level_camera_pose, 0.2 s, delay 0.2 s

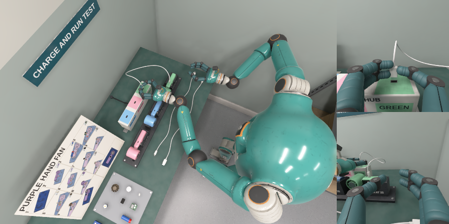R 140 881 579, -94 0 34, 34 0 94, 27, tips 0 -23 145, 12 22 146, -12 21 146. L -143 880 474, -91 5 42, 42 6 90, 8, tips 0 16 129, 12 -7 130, -12 -11 131. Base. Camera 1012, 1 94 35, 100 -1 0
R535720395406500534534500594027t500500500i500500500m500500500 L464720368409505542542506590008t500500500i500500500m500500500 B500500500

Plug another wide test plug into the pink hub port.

L464720368409505542542506590000t500491495i500506496m500509496
